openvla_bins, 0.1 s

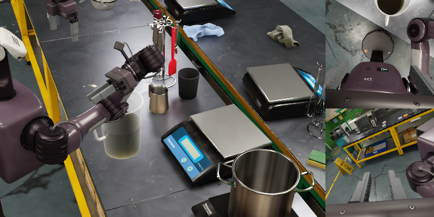R -199 -30 1487, -79 56 -24, -42 -21 88, 30. L -334 -258 1745, -2 81 59, 71 43 -57, 110. Camera 1429, 2 -81 -59

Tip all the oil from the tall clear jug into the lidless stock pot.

118 122 139 119 127 138 70 128 128 128 128 128 128 255
